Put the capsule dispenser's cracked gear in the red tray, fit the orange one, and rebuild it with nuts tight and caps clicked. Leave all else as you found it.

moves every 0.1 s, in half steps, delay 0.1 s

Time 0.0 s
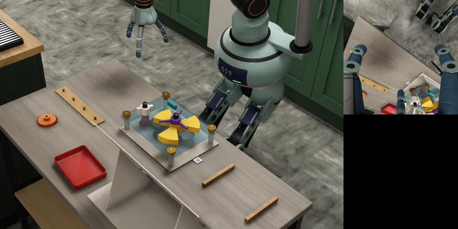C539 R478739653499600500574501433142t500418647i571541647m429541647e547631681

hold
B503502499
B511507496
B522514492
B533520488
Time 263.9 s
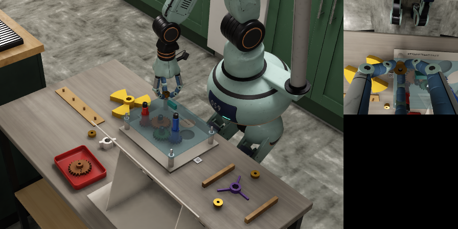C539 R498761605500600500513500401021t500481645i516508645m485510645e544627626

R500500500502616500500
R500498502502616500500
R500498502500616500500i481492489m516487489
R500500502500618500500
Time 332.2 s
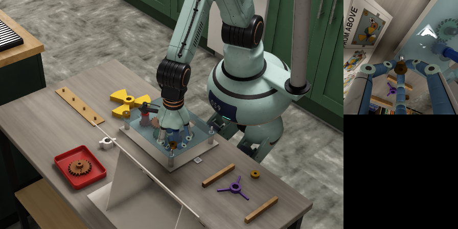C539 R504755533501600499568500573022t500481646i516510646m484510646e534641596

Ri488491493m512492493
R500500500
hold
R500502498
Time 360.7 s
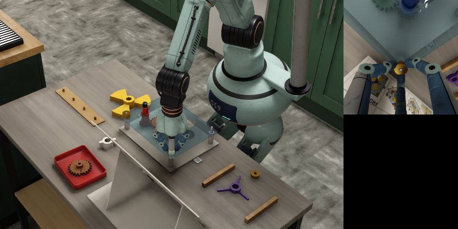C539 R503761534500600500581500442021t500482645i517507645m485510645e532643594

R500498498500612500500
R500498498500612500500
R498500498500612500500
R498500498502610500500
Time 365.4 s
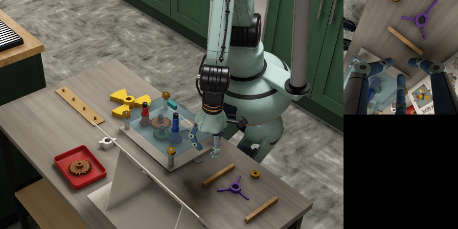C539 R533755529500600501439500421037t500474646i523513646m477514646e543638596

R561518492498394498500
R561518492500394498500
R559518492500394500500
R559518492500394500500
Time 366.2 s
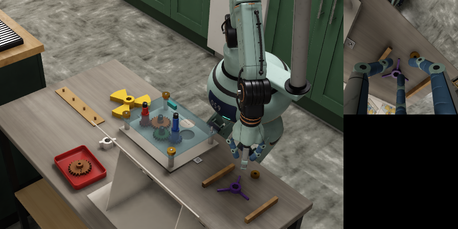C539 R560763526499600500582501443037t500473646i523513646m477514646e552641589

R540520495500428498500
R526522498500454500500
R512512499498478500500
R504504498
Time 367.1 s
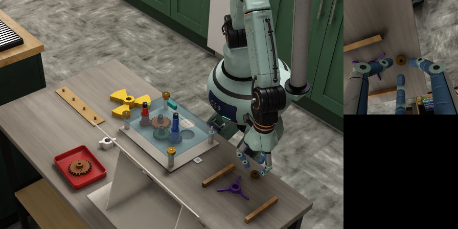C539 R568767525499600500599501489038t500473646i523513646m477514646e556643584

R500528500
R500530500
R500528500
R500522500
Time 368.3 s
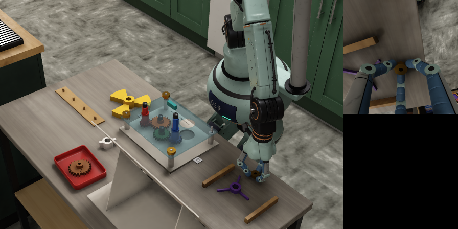C539 R568776525499600500599501489023t500481647i517510648m483510648e556647579

Rt500507495i489493493m511493493
Rt500510496i488493494m512494494
Rt500509496i489494494
Rm512494494
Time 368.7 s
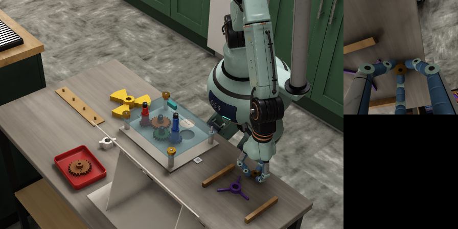C539 R568776525499600500599501489022t500481646i516509646m483509646e556647579

Ri488494494m512493494
hold
R500498500500498500500
R498488502500492500500
R491476509500482500500
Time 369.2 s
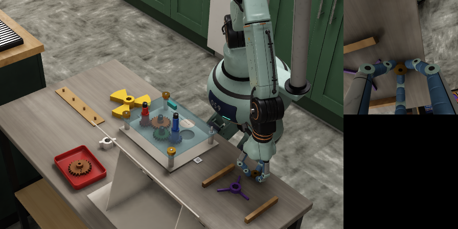C539 R568776525499600500600501490021t500481646i516509646m483509646e556647579

R476470528500468498500
R458468547500454498500
R445466560500444500500
R441462564500440500500
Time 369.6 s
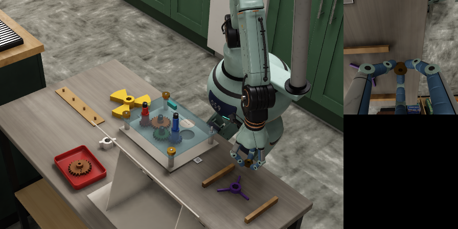C539 R561769532500600499598500518021t500481646i516509646m483509646e553642587

R441462566502438500500
R439462568502436500500
R439462566502436500500
R441462566500438500500
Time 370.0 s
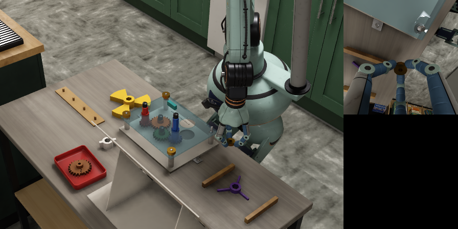C539 R548761547500600500579500562021t500481646i516509646m483509646e548634602

R447466560500444500500
R454472551502452500500
R469488534502466502500
R483504517502482502500
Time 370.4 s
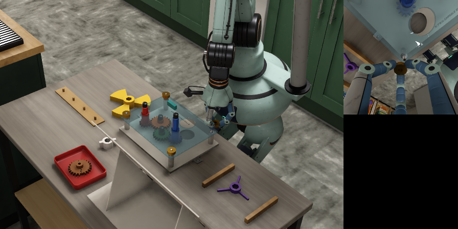C539 R537754560500600500549500587021t500481646i516509646m483509646e547628617

R494506506
R498502502500498500500
R500500500
hold
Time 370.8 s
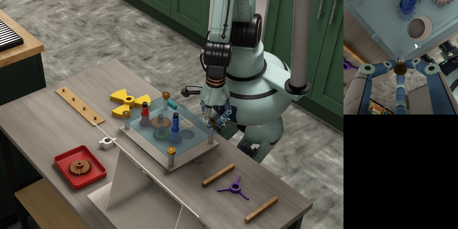C539 R535755561500600500544500590021t500481646i516509646m483509646e547628618

R500502498
R500510500
R502518500
R502522500
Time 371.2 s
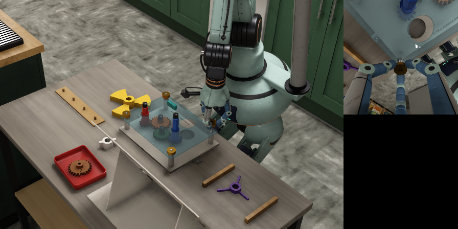C539 R535757561500600500544500590021t500481646i516509646m483509646e547628617

R500522498
R500512500
R500504500
hold
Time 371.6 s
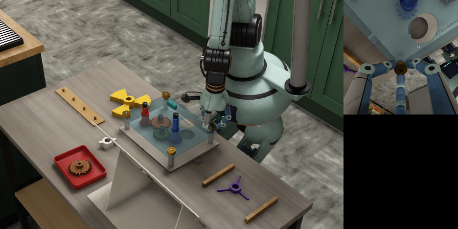C539 R536760561500600500544500590021t500481646i516509646m483510646e546630614

hold
R500500500500550500500
R500500500500598500500
R500500500500614500500
R502500500502616502500t500509496i488495494m511492494
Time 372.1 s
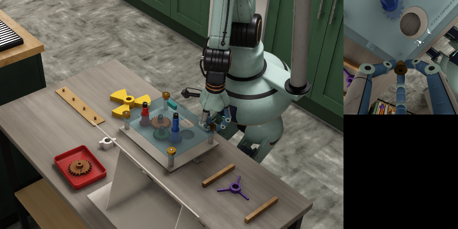C539 R536760561500600500573500568021t500482645i516509646m484510646e546630614

R502500500502616502500
R502500500500616500500
R502500500500616500500
R502500500500616500500
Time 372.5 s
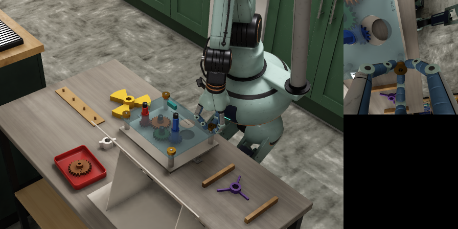C539 R536760561500600500599500486021t500481646i516509646m483510646e546630614

R502500500500616500500
R502500498500616500500
R502500498502616500500
R502498498500616500500
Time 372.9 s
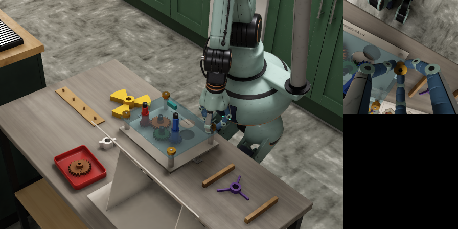C539 R536760561500600500543500410021t500481646i516509646m483509646e546630614

R500500498500616502500
R500500498500616502500i489496495
R500498498500618500500
R500500498500616500500
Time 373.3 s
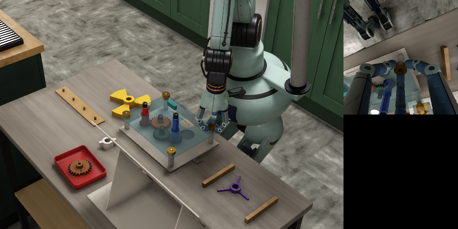C539 R536761561500600500468500405021t500481646i516509646m483509646e546630614

R500500498500614500500
R500498498500616500500
R500500498500616502500
R500500498500616502500
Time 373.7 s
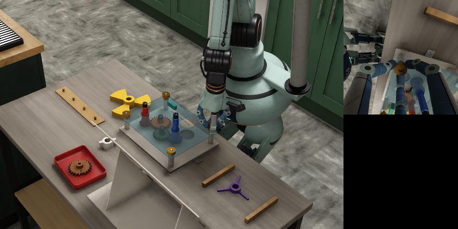C539 R536760561500600500406500465021t500482645i515509646m483509646e546630614

R500498500500614500500
R498500500500614500500
R498500500500616502500
R500498500500616502500
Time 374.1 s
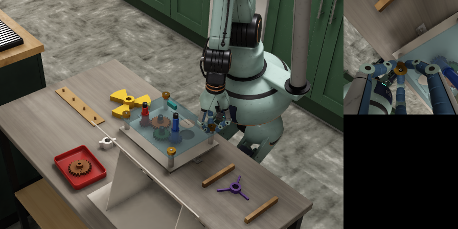C539 R536761561500600500413500550021t500482645i515510646m483510646e546630613

R500500500500616502500
R500500500500608500500
R500498500500566500500
R500500500500522500500
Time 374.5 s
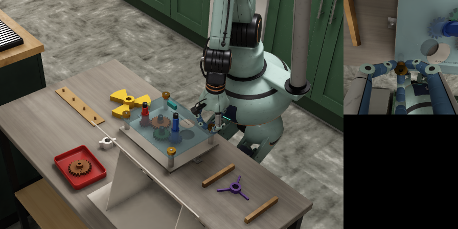C539 R536761561500600500481500598021t500482645i516510646m483510646e546630614

R500500500500504500500
hold
Rt500506497i492495496m509493495
Rt500502499i497498499m503498499
Rt500499500i501501500m499501500
Rt500497500i503502500m497502500
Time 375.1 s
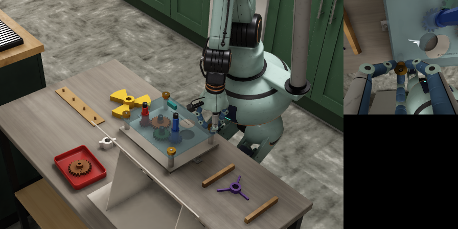C539 R536761561500600500491500600023t500481645i516510646m482510646e546630614

Rt500497500
hold
Rt500498500i502501500
Rt500498500i502501500m499500500
R500500500500492500500t500498501
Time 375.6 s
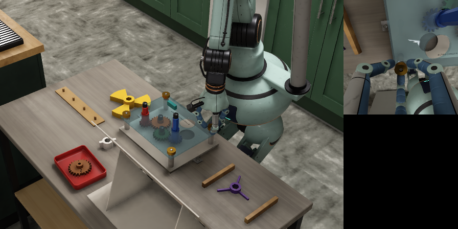C539 R536761561500600500491500600030t500478645i519512646m480512646e546630614

R500500500500450500500t500498501i502501500
R500500500500406500500
R500500500500388500500
R500500500500384498500m499501500
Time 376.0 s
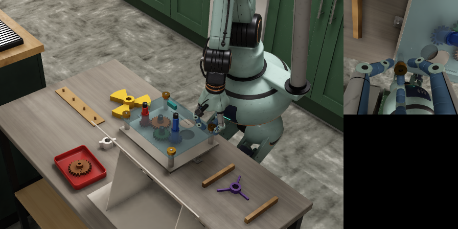C539 R536761561500600500446500584033t500476646i521513646m479512646e546630614

R500500500500384498500
R500500500500384500500
R502500500500382500500
R502500500500382498500
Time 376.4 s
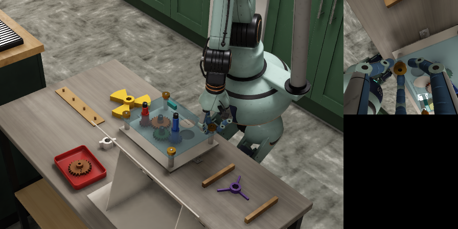C539 R536761561500600500401500511034t500476646i522513646m478513646e546630614

R500500500500384498500
R498500500500384498500
R500500500500384498500
R500500500498384500500
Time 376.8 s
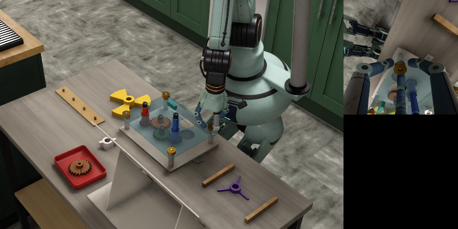C539 R536761561500600500429500430034t500476646i522513646m478513646e546630613

R500500500498384500500
R500498500500382500500
R500500500500382498500
R500500500500382498500
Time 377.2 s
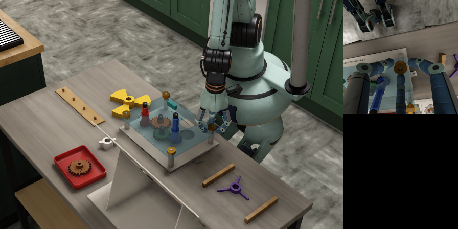C539 R536760561500600500510500401034t500476646i522513646m478513646e546630614

R500500500500384500500
R500500500500382500500
R502500500500382500500
R500500500500382500500
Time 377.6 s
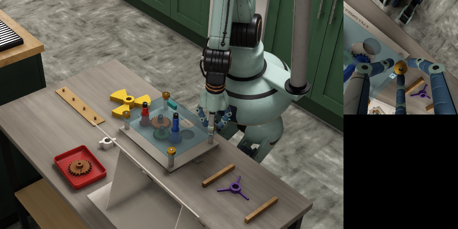C539 R536760561500600500583500445034t500476646i522513646m478513646e546630614

R500500500500384500500
R500500500500384498500
R500500500500382498500
R500500500498384500500t500505500i496497500m504497500
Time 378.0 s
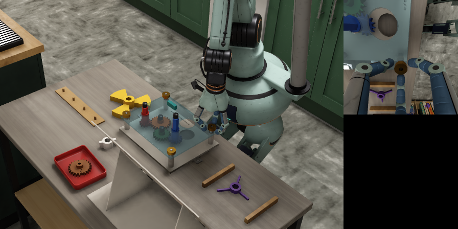C539 R536760561500600500595500531034t500476646i522513646m478513646e546630614

R502500500498384500500t500504500i497498500m503498500
R500498500500390500500t500505498i494496498m506496498
R500500500500432500500t500504500i497498500m503498500
R500500500500486500500t500499501i497498501m503498501
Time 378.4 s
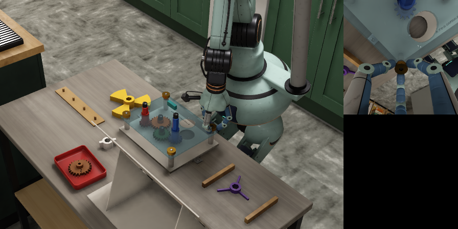C539 R536760561500600500540500592024t500480646i518511646m482510646e546630614

R500500500500546500500t500501499i497498499m503499499
R500500500500594500500t500508496i489493494m511494494
R500502500500614500500t500516492i481490488m518490489
R500500500500616500500t500516492i480491488m518489489
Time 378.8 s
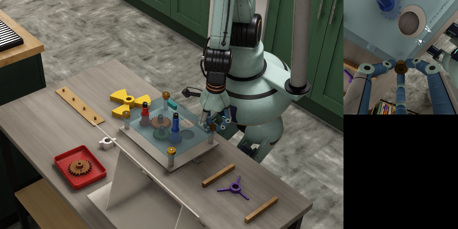C539 R536760561500600500577500563022t500481646i518508646m484510645e546630614

R500498500500616500500i480492489
R502498500502618500500t500514493i480493489
R502498500502616500500m516488489
R502498498500616502500i480494489
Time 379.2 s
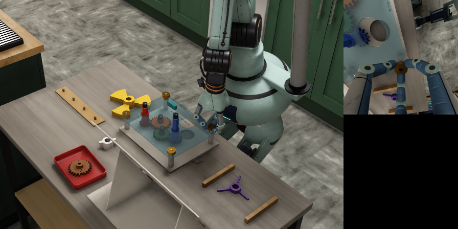C539 R536761561500600500595500469021t500482645i517507645m485510645e546630614

R502498498500616502500
R502498498500618500500
R500498498500618500500
R500498498500618500500
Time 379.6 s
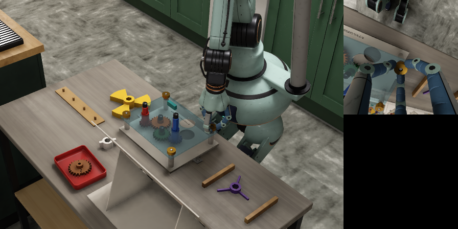C539 R536761561500600500546500411021t500481645i517508645m484509645e546630614

R500498498500618500500
R500498498500616500500
R500498498500616502500
R500498498500618502500i480495490m517488489
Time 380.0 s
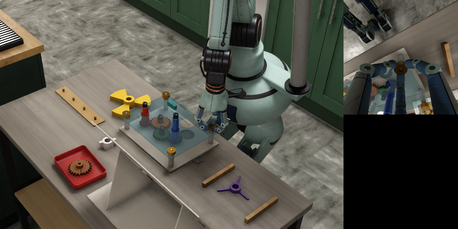C539 R536761561500600500460500408021t500481645i516508645m484509645e546630614

R500498498500616500500
R500498498500616500500
R500498500500616502500
R500498500500618502500
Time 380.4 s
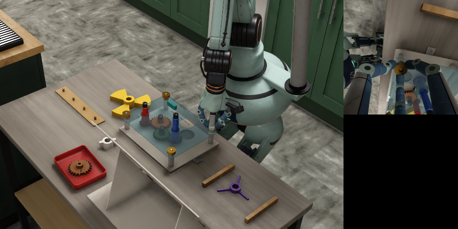C539 R536761561500600500404500473021t500482645i515509645m483508645e546630613

R500498500500618500500i483492490
R500498500500618500500
R500498500500618502500
R500498500500618502500
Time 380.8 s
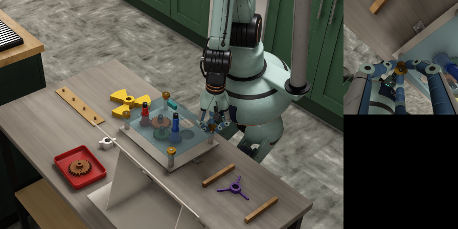C539 R536761561500600500419500558021t500482645i515510645m483508645e546630613

R500498500500618502500m519490489
R500498500500608500500
R502498500500568500500
hold
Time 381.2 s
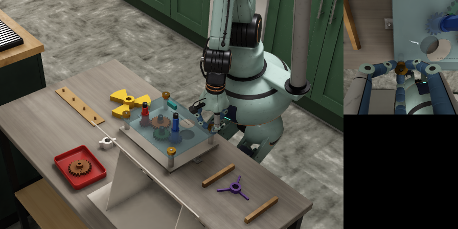C539 R536761561500600500487500599021t500482645i516510645m483509645e546630613

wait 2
Rt500507497i490495495m510494495
Rt500499500i499500500m501500500
Rt500498500i502501500m498501500
R500498500500500500500t500498500i502501500m498501500
R500500500
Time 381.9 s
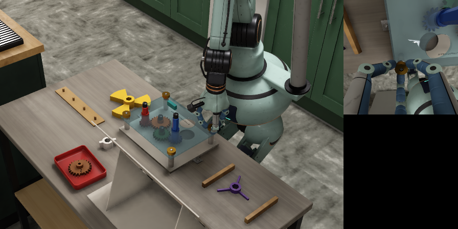C539 R536761561500600500491500600024t500480645i518510646m482510646e546630614

Rt500499500
R500500502500474500500
R500500502500426500500
R500500500500394500500t500499500m499501500
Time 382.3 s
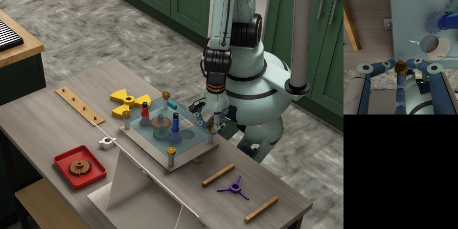C539 R536761561500600500476500597027t500479645i519511645m481510646e546630614

R500500500500384500500t500498500i501501500m499501500
R500500500500382498500
R500500500500382498500m499501501
R500500500500382500500t500499501i501501501m498501501
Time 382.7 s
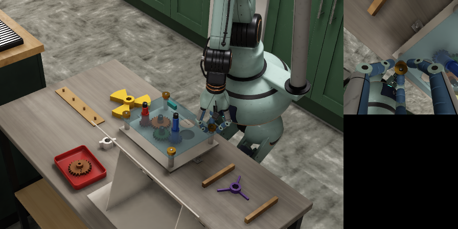C539 R536761561500600500410500543030t500477645i520512645m480511646e546630614

R500500500500384500500t500498501i502501501
R500500500500384498500
R500500500500384498500
R500500500500382498500
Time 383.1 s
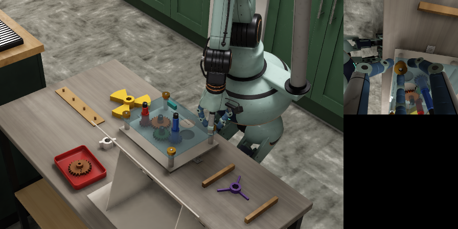C539 R536761561500600500410500457033t500475646i521512646m479512646e546630614

R500500500500384500500
R500500500500384500500
R500500500500384498500
R500500500500382498500
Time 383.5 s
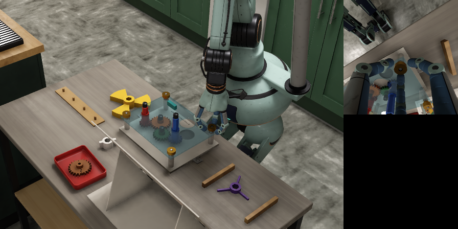C539 R536761561500600500487500401033t500475646i521513646m479512646e546630614

R500500498500382500500
R500500498500384500500
R500500500500382498500
R500500500500384498500
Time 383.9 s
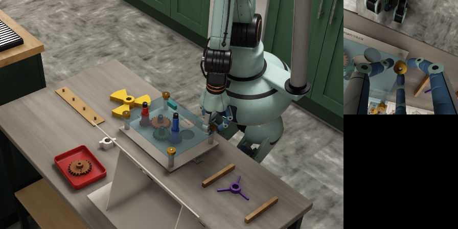C539 R536761561500600500570500428033t500475646i521513646m479512646e546630613

R500500500498382500500
R500500500498384500500
R500500500500384500500
R500500500500384500500
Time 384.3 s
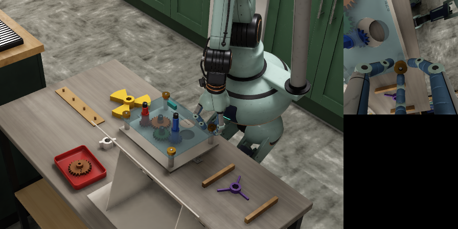C539 R536761561500600500600500498033t500475646i521513646m479512646e546630614

R500500500500382498500
R500500502500384498500t500510500i491495500m509495500
R500500500500384500500t500504499i495497498m505497498
R500500500500410500500t500503500i497498500m503498500
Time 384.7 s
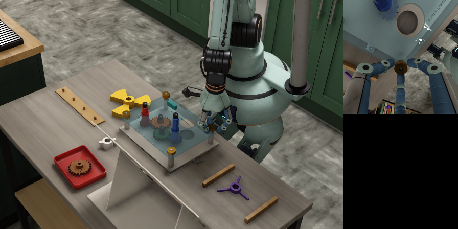C539 R536761561500600500564500577026t500479647i518511647m482510647e546630614

R500500500500458500500t500502499i497498499m503499499
R500500500500514500500t500509497i489493495m511495495
R500500500500572500500t500515494i481488490m519490490
R500500500500606502500t500517492i478487487m522488487
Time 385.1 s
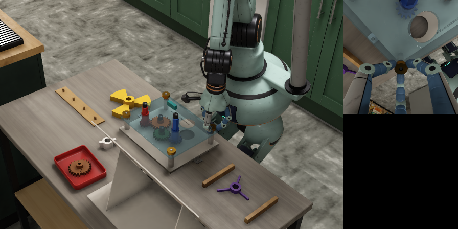C539 R536761561500600500552500585022t500481646i517510646m484509646e546630613

R500500500500616502500i478488487m520488488
R500500500500618500500
R500500502500618500500
R500500502500616500500m519490489
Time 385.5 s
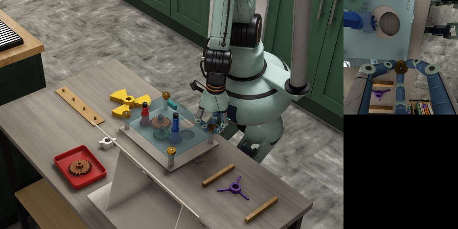C539 R536761561500600500599500514020t500482646i517509646m485508646e546630613

R500500500500616500500
R502500500502616500500
R502500500502618500500
R502500500500616500500
